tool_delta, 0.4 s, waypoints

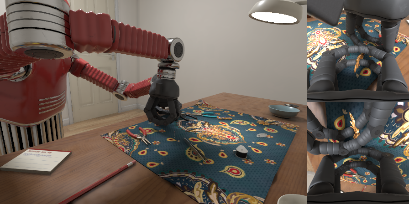R 29 208 515, -8 99 -10, 88 2 -47, 0, tips 18 -5 132, 18 6 133, -18 5 132, -18 -5 131. L 57 201 557, 9 41 -91, -100 1 -9, 0, tips 18 6 131, 18 -5 132, -18 -11 131, -18 11 131. Camera 222, 1 25 97, 100 -2 0

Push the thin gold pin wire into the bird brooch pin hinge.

R505500500500500500500t500518485i500472477m500474479r500526479 L500501502500500500500t500491494i500514491m500512493r500488493
